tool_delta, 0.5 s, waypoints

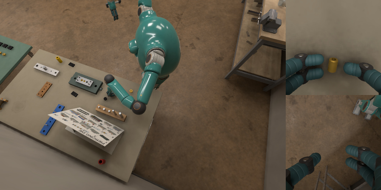R -276 913 1167, 0 100 0, 46 0 -89, 40, tips 0 -29 145, 12 28 146, -12 28 146. L -256 1128 512, 0 100 0, 89 0 47, 28, tips 0 23 130, 12 -22 131, -12 -22 130. Base. Camera 1983, -2 92 40, 100 2 0

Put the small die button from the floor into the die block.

R500500500500500500501t500500500i500500500m500500500 L508500500500500541501t500501500i500500500m500500500 B500500500
